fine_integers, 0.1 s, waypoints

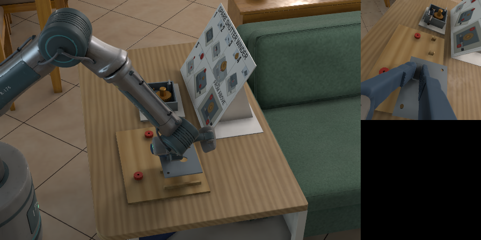R 574 58 93, -3 66 -75, 100 5 0, 13. Base. Camera 442 -1268 1239, 10 78 -61, 99 -13 -2
57365,5771,9287,-17449,-18445,-6645,1283,0,0,0

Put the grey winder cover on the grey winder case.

56942,15303,13822,-17355,-18425,-6699,0,-33,84,-1
